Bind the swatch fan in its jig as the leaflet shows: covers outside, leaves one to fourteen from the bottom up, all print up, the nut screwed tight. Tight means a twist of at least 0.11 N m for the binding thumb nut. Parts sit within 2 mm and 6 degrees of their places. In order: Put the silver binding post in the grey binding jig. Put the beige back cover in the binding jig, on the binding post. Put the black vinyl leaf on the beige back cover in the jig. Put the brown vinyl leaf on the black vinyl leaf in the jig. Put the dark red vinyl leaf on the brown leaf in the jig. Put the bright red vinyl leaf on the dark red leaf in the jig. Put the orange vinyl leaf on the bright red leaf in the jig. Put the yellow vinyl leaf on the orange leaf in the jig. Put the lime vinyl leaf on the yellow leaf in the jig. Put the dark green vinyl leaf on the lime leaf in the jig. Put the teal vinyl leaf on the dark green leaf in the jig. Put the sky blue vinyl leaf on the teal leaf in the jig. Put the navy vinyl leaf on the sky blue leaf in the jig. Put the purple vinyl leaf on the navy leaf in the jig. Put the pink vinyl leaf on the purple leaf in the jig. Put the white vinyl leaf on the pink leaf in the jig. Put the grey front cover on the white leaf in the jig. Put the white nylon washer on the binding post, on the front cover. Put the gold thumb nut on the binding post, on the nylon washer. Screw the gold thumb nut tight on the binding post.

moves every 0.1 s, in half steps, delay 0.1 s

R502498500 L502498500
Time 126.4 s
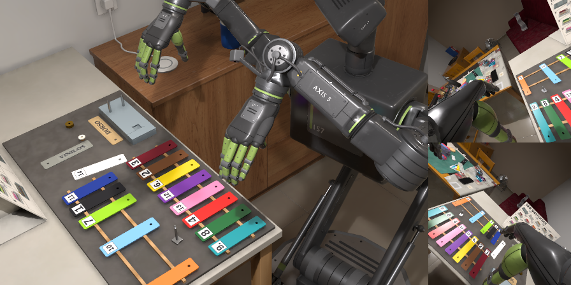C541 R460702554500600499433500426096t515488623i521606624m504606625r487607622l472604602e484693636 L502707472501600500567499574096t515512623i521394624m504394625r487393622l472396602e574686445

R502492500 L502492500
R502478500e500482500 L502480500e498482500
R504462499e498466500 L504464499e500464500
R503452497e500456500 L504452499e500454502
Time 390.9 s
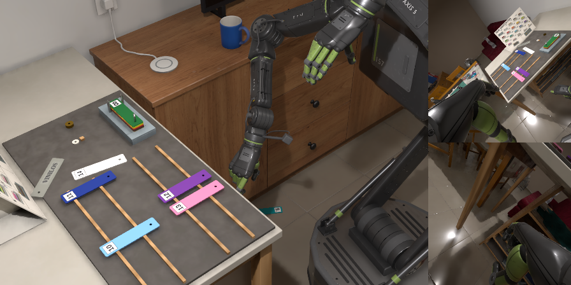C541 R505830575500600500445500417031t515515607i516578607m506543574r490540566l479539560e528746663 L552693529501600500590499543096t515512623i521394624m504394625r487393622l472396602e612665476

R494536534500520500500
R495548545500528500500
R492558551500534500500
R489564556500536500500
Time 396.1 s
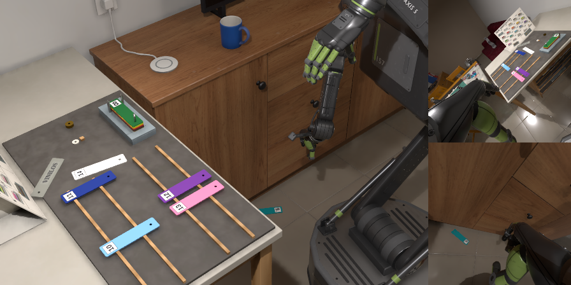C541 R562877664500600500480500598031t515515607i516578607m506543574r490540566l479539560e588773684 L552692530500600500590500543096t515512623i521394624m504394625r487393622l472396602e611665477

R497504503500502498500 B519460499
B522453499
B523453499
B520459499
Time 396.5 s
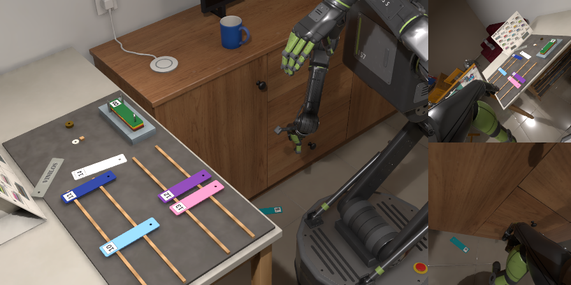C541 R546878677500600500481500598031t515515607i516578607m506543574r490540566l479539560e571773699 L535693544501600500590499543096t515512623i521394624m504394625r487393622l472396602e592665492

B514471499
B507485499
hold
hold
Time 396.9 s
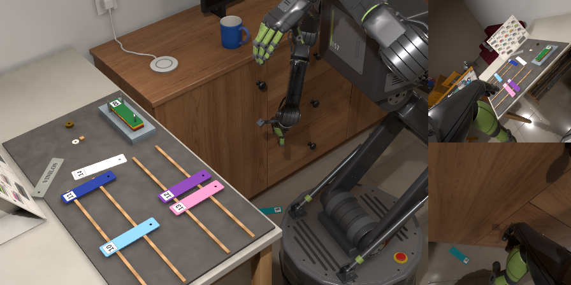C541 R537878685500600499482501598031t515515607i516578607m506543574r490540566l479539560e564773705 L526693551501600500590499543096t515512623i521394624m504394625r487393622l472396602e586666497

hold
R497500503
hold
hold
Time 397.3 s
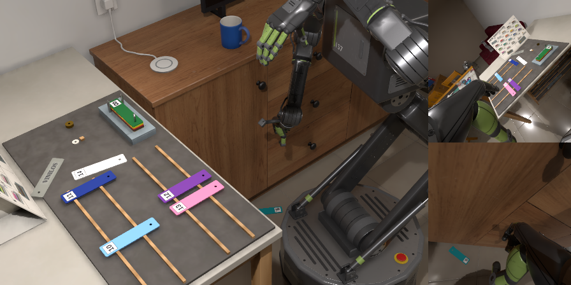C541 R538877685500600500482500598031t515515607i516578607m506543574r490540566l479539560e564773704 L527692551501600500591499543096t515512623i521394624m504394625r487393622l472396602e586665497

hold
hold
hold
hold
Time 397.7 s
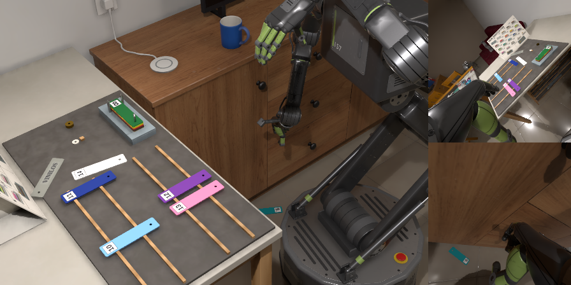C541 R537877685500600500482500598031t515515607i516578607m506543574r490540566l479539560e564773704 L527692551501600500590499543096t515512623i521394624m504394625r487393622l472396602e586665497

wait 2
R500502500 L500502498
R500508500e500510500 L500510498e500510500
R500516498e500520502 L500518500e500520500
R500524498e500526502 L502524500e500526502
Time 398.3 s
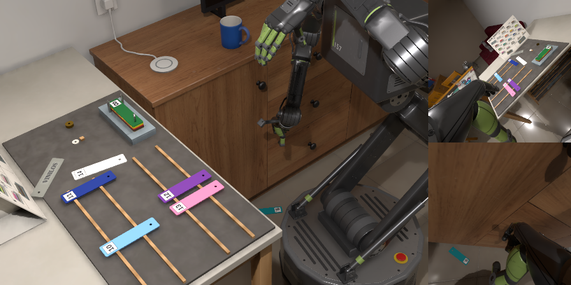C541 R537879685500600500482500598031t515515607i516578607m506543574r490540566l479539560e564775704 L527694551501600500590499543096t515512623i521394624m504394625r487393622l472396602e586668497

R500530500e500530500 L502528500e500530500
R500536500e500536500 L500536498e500536500
R502542500e500542498 L500542498e500542500
R500548500e501546496 L500548498e500546498
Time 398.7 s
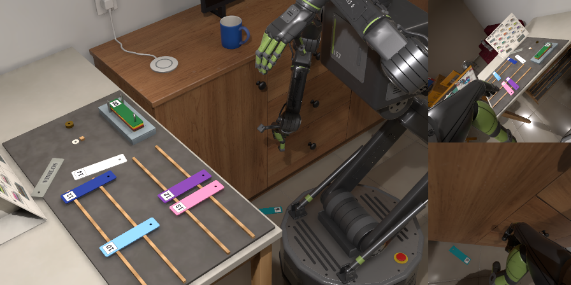C541 R537886685500600500482500598031t515515607i516578607m506543574r490540566l479539560e564783704 L527702551501600500590499543096t515512623i521394624m504394625r487393622l472396602e586675497

R500546498e501546496 L500548498e500546498
R500542498e500544498 L500546498e500544498
R500542500e500542498 L500544498e500542500
R500538500e500540500 L500538498e500540500
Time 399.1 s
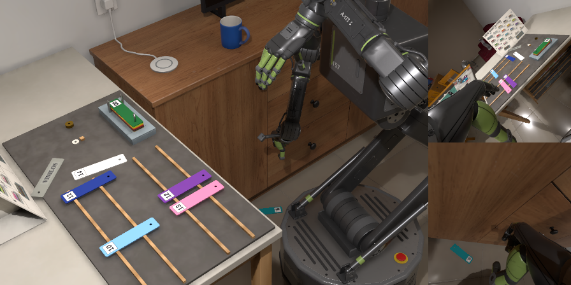C541 R537897685500600500482500598031t515515607i516578607m506543574r490540566l479539560e564793703 L527712551500600500590499543096t515512623i521394624m504394625r487393622l472396602e586685497

R500536500e500540502 L500538498e500540500
R500538500e500540502 L500540498e500540500
R500542500e500542498 L500542500e500542500
R500540500e500540500 L500540498e500540500
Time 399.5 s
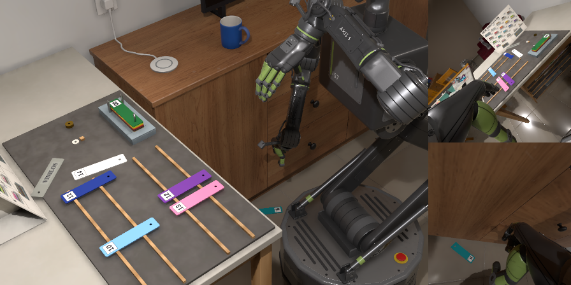C541 R538906685500600500482500598031t515515607i516578607m506543574r490540566l479539560e564802703 L527721551500600500590499543096t515512623i521394624m504394625r487393622l472396602e586694497

R500536500e500538502 L500538498e500540500
R500538500e500540500 L500540498e500540500
R500540500e500540500 L500540498e500540500
R500538498e500540500 L500538498e500540500
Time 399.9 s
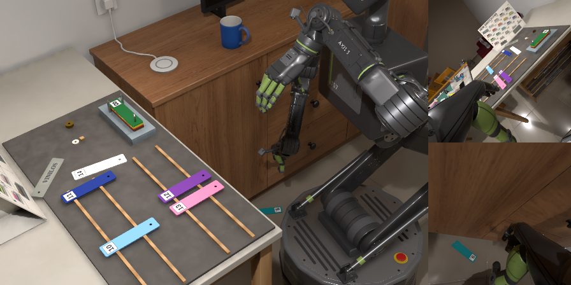C541 R538915685500600500482500598031t515515607i516578607m506543574r490540566l479539560e564811703 L527730551500600500590500543096t515512623i521394624m504394625r487393622l472396602e586703497

R498536499e500538502 L500536498e500540500
R500536500e499540502 L498538499e500540502
R500540500e500542500 L498542499e500542500
R500540500e500542500 L500542500e500542500
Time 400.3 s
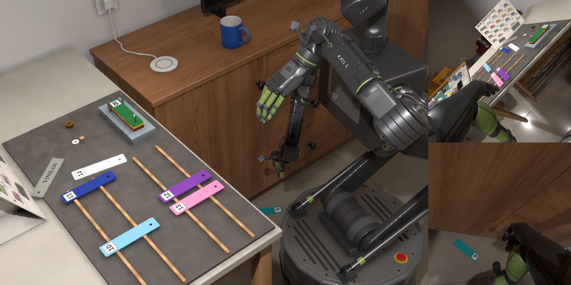C541 R537922685500600500482500598031t515515607i516578607m506543574r490540566l479539560e564817703 L527737551500600500590499543096t515512623i521394624m504394625r487393622l472396602e586709497

R500542500e500542498 L500542498e500542500
R500540500e500542500 L500540498e500542500
R500540498e500542500 L500542498e500542500
R500538500e500542500 L500540498e500542500
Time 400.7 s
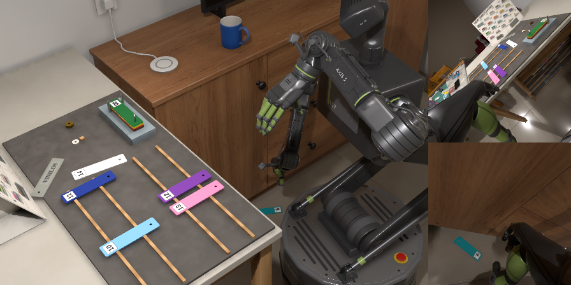C541 R538933685500600500482500598031t515515607i516578607m506543574r490540566l479539560e564829703 L527748551500600500590500543096t515512623i521394624m504394625r487393622l472396602e586721497

R500540500e500542500 L498540499e500540500
R500542500e500542500 L498542499e500542500
R500542498e500542500 L500542498e500542500
R500538498e500540500 L500540498e500542500
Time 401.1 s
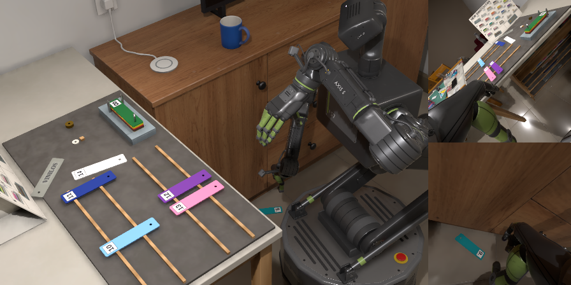C541 R538942685500600500482500598031t515515607i516578607m506543574r490540566l479539560e564838703 L527757551500600500590500543096t515512623i521394624m504394625r487393622l472396602e586730497

R500538500e500540500 L500540498e500540500
R500538500e500540500 L498540499e500540500
R500540500e500540500 L498540499e500540500
R500538500e500540500 L500540498e500540500
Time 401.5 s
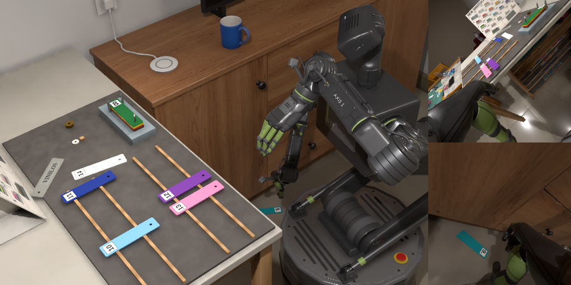C541 R538950685500600500482500598031t515515607i516578607m506543574r490540566l479539560e564844703 L527765551500600500590500543096t515512623i521394624m504394625r487393622l472396602e586737497

R500538500e500540500 L500540498e500540500
R498538500e500540500 L500540498e500540500
R498538500e500540500 L498538499e500540500
R500534500e499538504 L498534499e500538502
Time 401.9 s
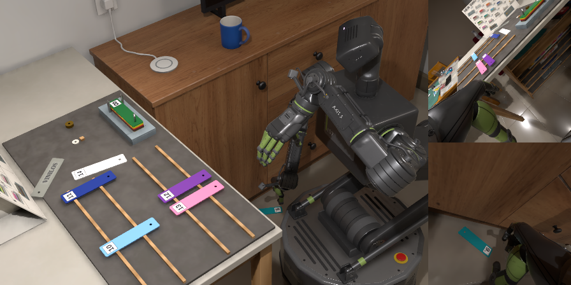C541 R537959685500600500482500598031t515515607i516578607m506543574r490540566l479539560e564855703 L527775551500600500590500543096t515512623i521394624m504394625r487393622l472396602e586748497

R502526500e498534509 L500528498e501536504
R500520500e500526506 L500522498e500528502
R500514498e500518502 L498514499e500516502
R500508500 L498506499
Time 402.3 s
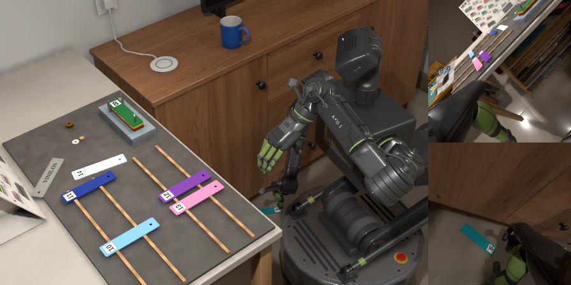C541 R537965685500600500482500598031t515515607i516578607m506543574r490540566l479539560e564860705 L527780551501600500590499543096t515512623i521394624m504394625r487393622l472396602e586753497

R500502500
L500502498
hold
R500500500
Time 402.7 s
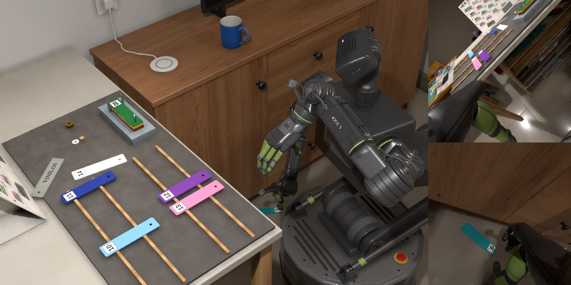C541 R537966685500600500482500598031t515515607i516578607m506543574r490540566l479539560e564861704 L527781551500600500590500543096t515512623i521394624m504394625r487393622l472396602e586754497

hold
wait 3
R497506505500502500500
R494516510500504500500
R488528519500506500500
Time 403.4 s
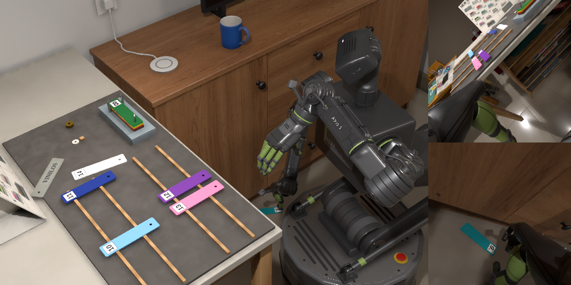C541 R537967686500600500483500598031t515515607i516578607m506543574r490540566l479539560e564862704 L527781551500600500590500543096t515512623i521394624m504394625r487393622l472396602e586754497

R484538527502508500500
R483542529502510500500
R484542527500510500500
R485538522500508500500
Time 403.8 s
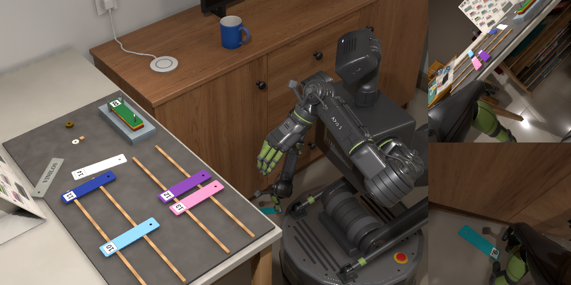C541 R534975691500600500489500599031t515515607i516578607m506543574r490540566l479539560e563866698 L527781551500600500590500543096t515512623i521394624m504394625r487393622l472396602e586754497

R490534517
R494522510
R495512505
hold
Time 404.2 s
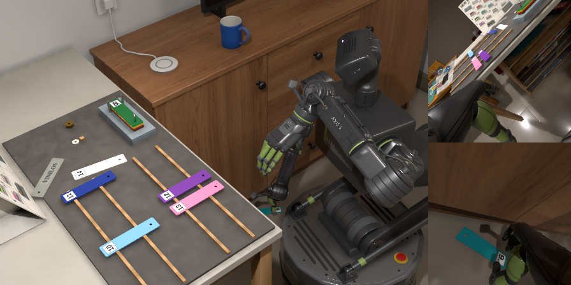C541 R532982694500600500492500600031t515515607i516578607m506543574r490540566l479539560e561868693 L527781551500600500590500543096t515512623i521394624m504394625r487393622l472396602e586754497

R500502500
R500500500
hold
hold
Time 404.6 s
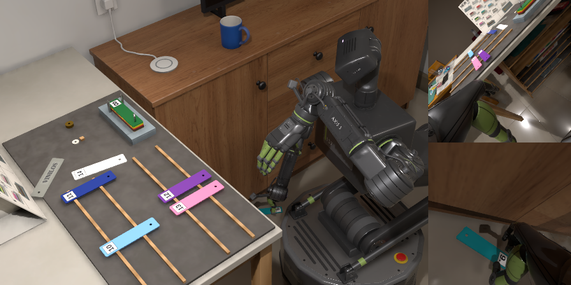C541 R532983694500600500492500600031t515515607i516578607m506543574r490540566l479539560e561869693 L527781551500600500590500543096t515512623i521394624m504394625r487393622l472396602e586754497

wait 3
R500510502
R499524502
R498532500
R500534500501502498500
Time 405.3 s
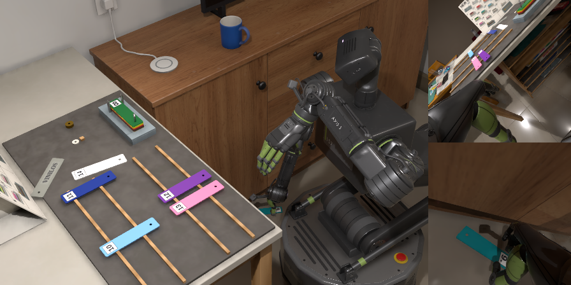C541 R531985695500600500492500600031t515515607i516578607m506543574r490540566l479539560e561870690 L527781551500600500590500543096t515512623i521394624m504394625r487393622l472396602e586754497

R500524500
R500512498500500500500
R500504500
Rt501500500
